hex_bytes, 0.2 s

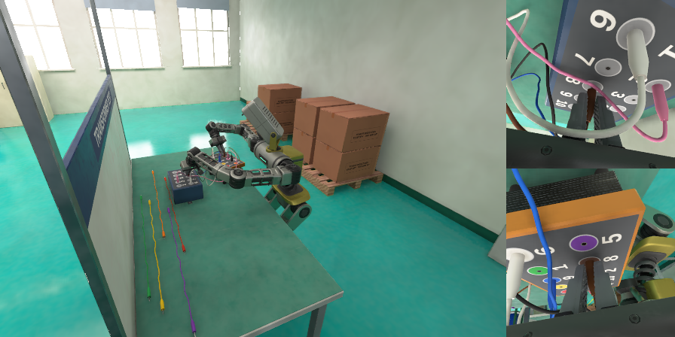R -195 713 1611, 44 77 -46, 72 1 69, 10. L -380 725 1348, -34 81 48, -82 -1 -57, 10. Base. Camera 858, 1 46 89, 100 -2 0

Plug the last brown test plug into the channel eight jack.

800800800800800800FFF7E580C7ED81187F7F1FFF800800800
